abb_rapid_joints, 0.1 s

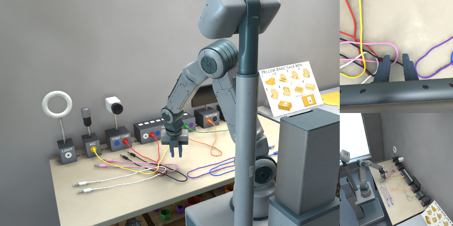R joints -74 14 -53 131 -1 31 54, 424 122 78, 22 -13 -97, -52 -86 0, 22. Torso joints 420. Base. Camera -633 593 703, 86 -37 -35, -41 -91 -6
MoveAbsJ [-74.0,14.2,-53.3,131.4,-1.2,30.8,54.5], vmax, fine, tool0;
g_MoveTo 22.3;
Set_torso [419.8];
Set_base [0.0,0.0,0.0];

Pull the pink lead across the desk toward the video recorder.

MoveAbsJ [-67.7,18.1,-48.5,132.3,3.8,26.1,49.5], vmax, fine, tool0;
